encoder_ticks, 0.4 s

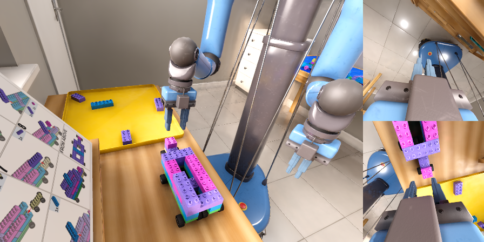R joints -22 1 117 0 -109 -42, 425 -76 118, 13 6 -99, 89 -44 9, 41. L joints 12 -20 132 0 -112 -12, 292 261 94, 0 0 -100, 0 -100 0, 12. Torso joints 664. Base. Camera 773 262 472, -61 -55 -57, -70 71 7
1799,2057,3374,2052,803,1572,41,2186,1815,3549,2049,778,1909,12,664,0,0,2048

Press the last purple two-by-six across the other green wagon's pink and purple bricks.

1908,1913,3484,2049,831,1490,41,2186,1815,3549,2049,779,1909,12,664,0,0,2048
